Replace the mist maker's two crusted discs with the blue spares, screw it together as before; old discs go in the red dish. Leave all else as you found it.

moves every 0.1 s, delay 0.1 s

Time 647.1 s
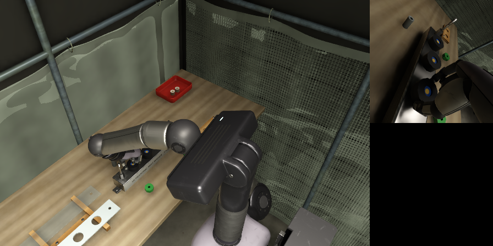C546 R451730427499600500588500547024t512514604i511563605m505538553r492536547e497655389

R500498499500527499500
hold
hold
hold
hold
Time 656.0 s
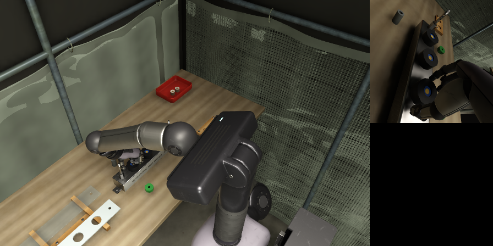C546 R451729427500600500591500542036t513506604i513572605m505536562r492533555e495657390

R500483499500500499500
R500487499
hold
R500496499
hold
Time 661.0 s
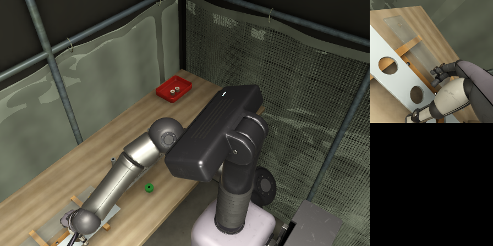C546 R414732363500600501423499564076t512492604i519588604m505573605r492533555e486650386

hold
hold
hold
R501507500t500505501i500496501m500498500e497507505
R502514500t500510501i500491501m500490499e494513509
R502517500t500509501m500490500e492516510
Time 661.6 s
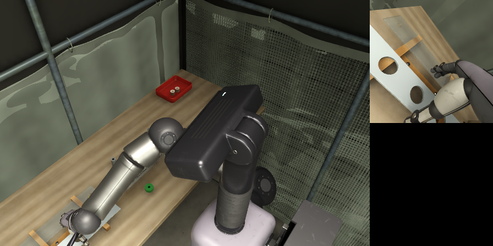C546 R414733363500600501423499564081t513490603i520589604m505589605r492533555e486650386

R501515500i500494500m500495500e493514508
Rt500505500i500497500m500498500
R500504500t500501500i500499500
hold
hold
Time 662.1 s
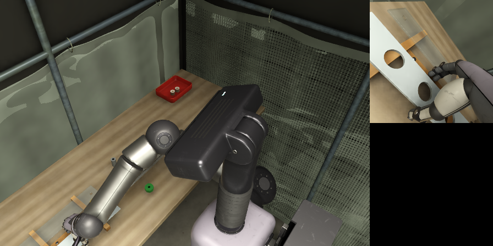C546 R415738363500600500423500564066t513501604i520579605m505580605r492533555e484655389

Rt500499500
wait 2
Rt500505500i500495500m500495500
Rt500513500i500487500m500488500
Rt500513500i500487500m500488500
Rt500512500i500488500m500488500
Rt500507500i500497500m500498500
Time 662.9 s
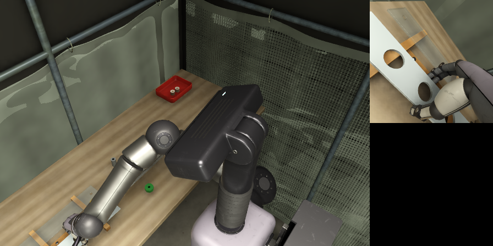C546 R415738364500600500423499564053t513506604i520571605m505571605r492533555e484655389

Rt501524497i499491499m500492498r500500498
Rt503538491i498484498m500485496
Rt504541488i498480497m499482495r500500497
R501499499t504541487i498478496m499480494
R501493499t504540488m499479494r500500498
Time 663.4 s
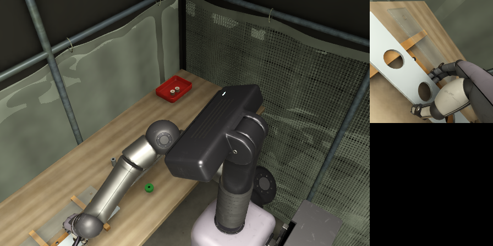C546 R415738364500600501423499564050t512508604i520571605m505571605r492534553e484655389

R501484500r500500498
R502468503r500500498
R504454506e517479512
R510442515r500500498e526474520
R517438526e534471528
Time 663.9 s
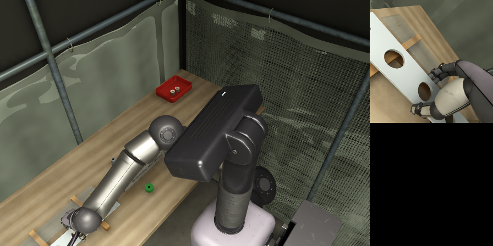C546 R415730364500600501423499564050t513508605i519570605m505570605r492534550e487651391

R525444539e542472536
R531454550r500501498
R536468557500499499500
R539479562e554490546
R541487564e556497546
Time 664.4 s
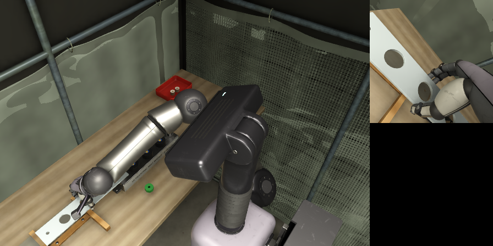C546 R425709380499600501423499564050t513508605i519570605m505570605r492534548e504640405

R541493566t503540487r500501499e557503544
R541495566e559508540
R541496566e560513537
R541496565500500500500e561517533
R541497565e561522529
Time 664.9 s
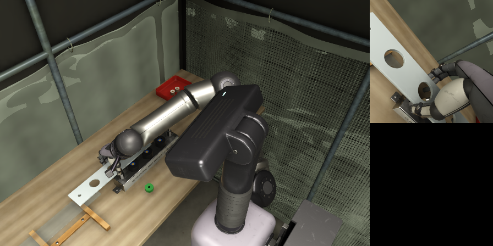C546 R442705407500600500423500563050t513508604i519571605m505571605r492535547e528641422

R540498564e559525524
R539500562e554529520
R533504552
R526509541
R516512525
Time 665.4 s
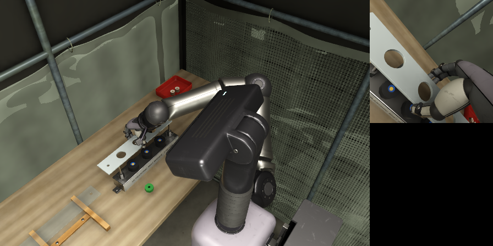C546 R459705434500600500423500563050t513508604i519571605m505571605r492535547e551651432

R508512514t502540488r500501500
R503508505
hold
hold
hold
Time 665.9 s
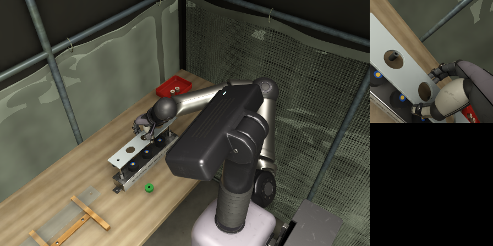C546 R463709441500600500423500563050t512508604i519570605m505571605r492536547e556656434

Rr500496502
hold
hold
Rr500498501
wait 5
R500501499
R500503499500500501500
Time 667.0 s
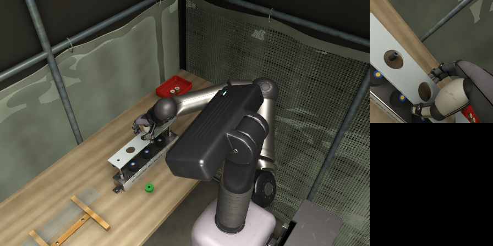C546 R463709441500600500423500563050t512508604i519570605m505571605r492531549e556656434

R499505499
R499506499
R499506499500500501500
R499506499
R500506499
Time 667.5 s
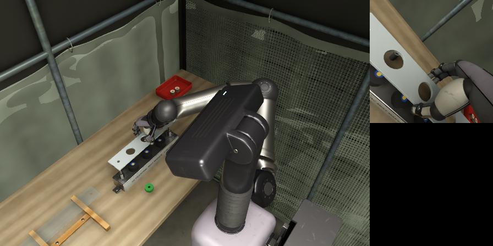C546 R463712441499600500423499563050t512508604i519570605m505571605r492531549e556656434

R500506499
R500506499
R500506499
R500506499
R500506499
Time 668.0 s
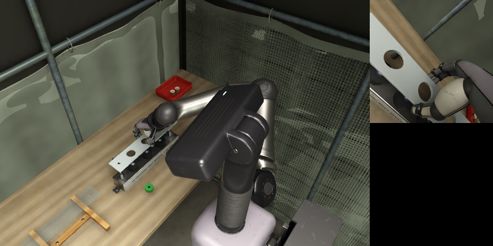C546 R463714441498600500423499563050t512508604i519570605m505571605r492531549e556657434

R500506499
R500505499
hold
hold
hold
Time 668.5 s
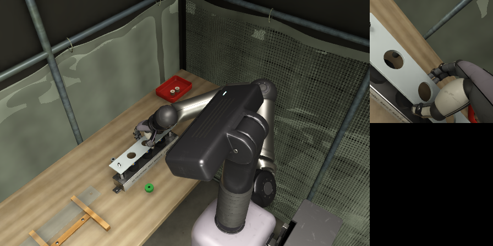C546 R463717441498600500423499563050t512508604i519570605m505571605r492531549e556658435

hold
R499503499
R499508499
R499513499
R500515499
R500516499
R500516499
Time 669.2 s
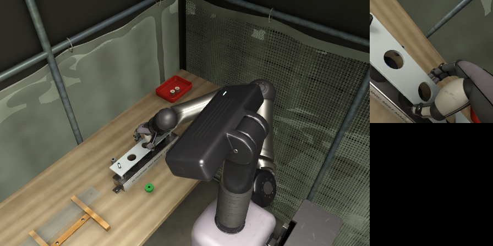C546 R463721441498600500423499563050t512508604i519570605m505571605r492531549e555659435

R500514499
R500511499
R500507499
hold
hold
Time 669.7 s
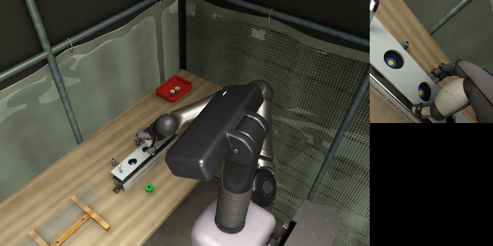C546 R463726441498600500423499563050t512508604i519570605m505571605r492531549e553660436

hold
Rt501527495i499485498m500486497
Rt500507500i500497500m500497500
Rt500499500i500501500m500501500
Rt500498500i500503500m500502500
Rt500497500i500503500m500503500
Rt500495499i500505500m500505500r500500501
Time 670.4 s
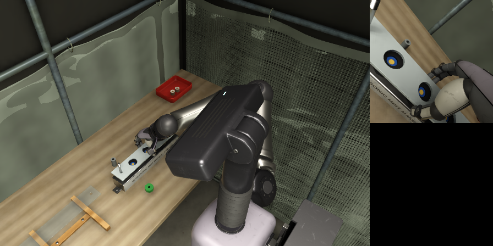C546 R463726441498600500423499563055t512505604i519573605m505573605r492531549e553660436

Rt501491499i500509500m500510500r500501503
Rt501494500i500506500m500507500r500501504
Rt501497500i500502500m500502500
Rt500501501r500502503
R499496499i500499500r500501503
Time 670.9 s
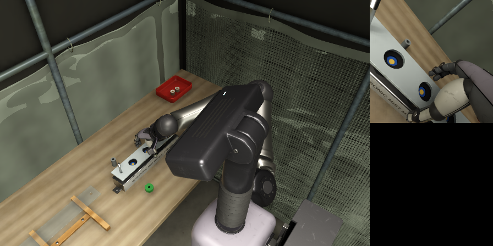C546 R463727441498600500423499563070t513498604i520580605m505581605r492532553e553660436

R499488500500500499500r500501502
R499480505500503498500t500501500m501499500
R499477519500510498500
R498480536500517499500
R498489553500525500500
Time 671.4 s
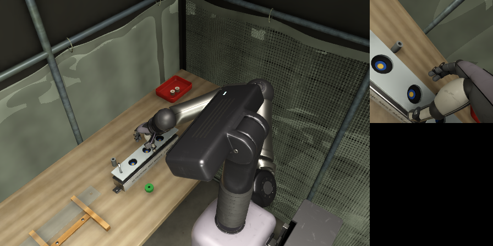C546 R463721444500600500427500568067t513500605i520579605m506579605r492534555e553658435

R498498563500529500500e482500502
R498508566500531500500
R498516561501529500500
R498522546501525500500
R499524530501518500500
